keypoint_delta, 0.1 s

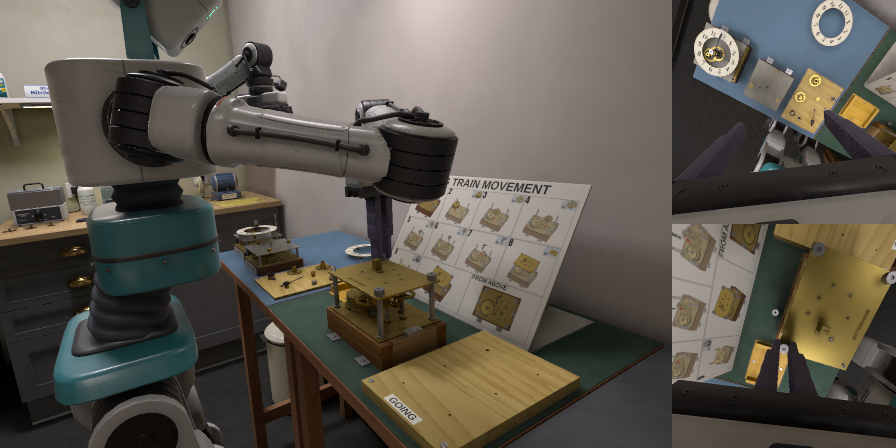R 75 223 741, 0 100 0, -78 0 -63, 13. L -185 40 1054, 0 100 0, 92 0 -40, 128. Base. Camera 357, -1 21 98, 100 7 0

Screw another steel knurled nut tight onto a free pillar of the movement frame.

R500500500492500489508500511 L500500500
